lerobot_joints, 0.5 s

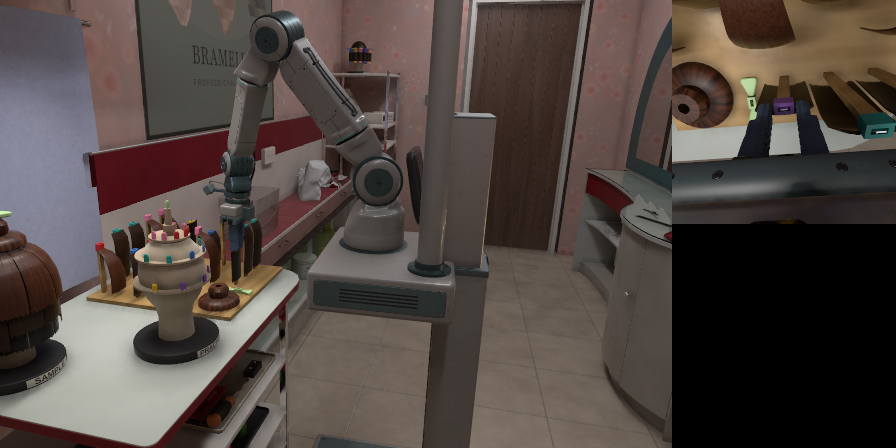R joints -13 31 -28 130 39 23 -44, 443 -71 929, 5 0 -100, -5 -100 0, 23. Torso joints 597. Base. Camera -76 1142 1355, 19 -94 -27, -98 -20 2
{"j1.pos": -13.1, "j2.pos": 31.5, "j3.pos": -27.6, "j4.pos": 129.9, "j5.pos": 38.9, "j6.pos": 23.4, "j7.pos": -43.6, "grip.pos": 21, "t1.pos": 597.1, "forward.pos": 0.0, "left.pos": 0.0, "turn_left.pos": 0.0}

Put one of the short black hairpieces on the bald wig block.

{"j1.pos": -16.2, "j2.pos": 28.7, "j3.pos": -31.0, "j4.pos": 130.2, "j5.pos": 35.7, "j6.pos": 26.0, "j7.pos": -40.6, "grip.pos": 11, "t1.pos": 596.8, "forward.pos": 0.2, "left.pos": 0.0, "turn_left.pos": 0.0}
